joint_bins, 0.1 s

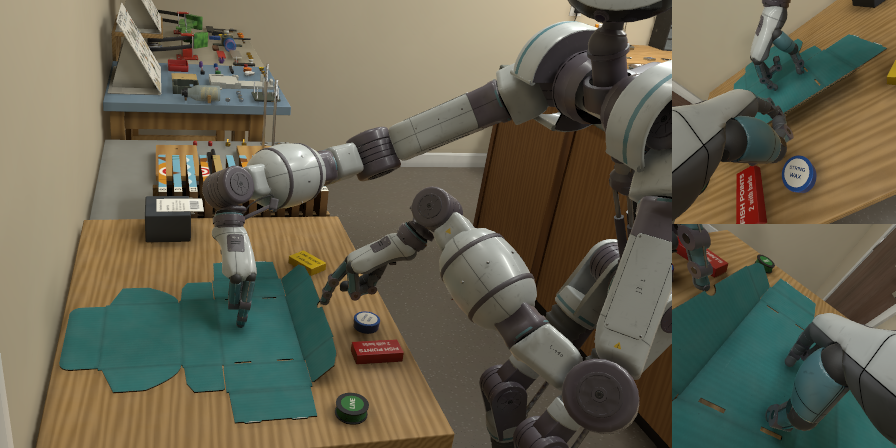R joints 74 24 -54 70 83 -73 -59, 785 -43 822, 0 0 -100, 2 100 0, 44, tips 21 13 153, 21 101 154, 8 54 90. L joints 46 29 -52 130 7 -97 58, 537 22 861, 1 -1 -100, -100 1 -1, 0, tips 44 -96 117, 40 -136 149, 8 -50 80. Torso joints 491. Base. Camera 949 1169 1610, -25 -87 -43, -97 24 9

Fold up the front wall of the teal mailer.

128 128 128 128 128 128 128 89 128 128 128 128 128 128 128 128 128 122 137 126 131 123 139 132 0 128 128 128 128 128 128 128 128 128 128 128 128 128
